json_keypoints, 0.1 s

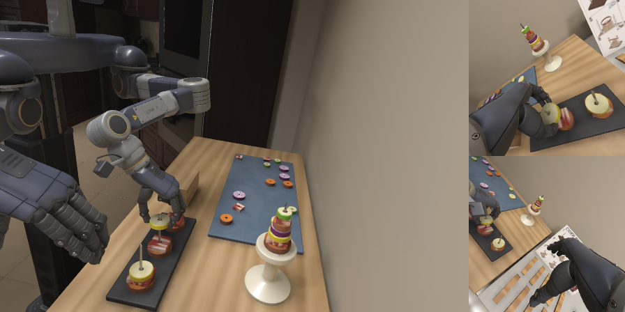R 442 -434 273, -1 1 -100, 88 48 0, 96, tips 15 -12 123, 21 106 124, 4 106 125, -13 107 122, -28 104 102. L 430 -157 111, 0 0 -100, -95 -32 0, 41, tips 15 -17 124, 24 -73 125, 7 -73 126, -10 -42 58, -22 -41 52. Base. Camera 717 -625 542, -24 88 -42, 94 32 12
{"right": {"points": [443.0, -434.5, 392.7, 391.5, -461.5, 272.8, 493.3, -405.9, 272.7], "thumb": [14.9, -12.0, 123.1], "index": [21.1, 105.6, 124.2], "middle": [3.9, 106.3, 125.3], "ring": [-12.5, 106.7, 121.6], "little": [-28.1, 104.4, 102.2]}, "left": {"points": [429.7, -156.2, 230.6, 400.9, -166.4, 110.6, 458.5, -146.8, 110.5], "thumb": [15.3, -16.9, 124.4], "index": [24.3, -72.6, 125.3], "middle": [6.5, -72.8, 125.6], "ring": [-9.9, -42.1, 57.7], "little": [-21.8, -41.4, 52.2]}, "base": [0.0, 0.0, 0.000]}

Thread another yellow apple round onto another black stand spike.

{"right": {"points": [443.3, -433.9, 392.8, 391.7, -461.1, 273.0, 493.5, -405.5, 272.7]}, "left": {"points": [429.6, -155.5, 200.0, 408.0, -163.3, 80.0, 451.3, -148.6, 80.0], "thumb": [16.2, -24.9, 123.4], "index": [23.7, -68.6, 124.7], "middle": [6.4, -69.3, 124.1], "ring": [-9.9, -42.2, 57.7], "little": [-20.9, -40.5, 51.8]}, "base": [-0.1, -0.1, 0.000]}
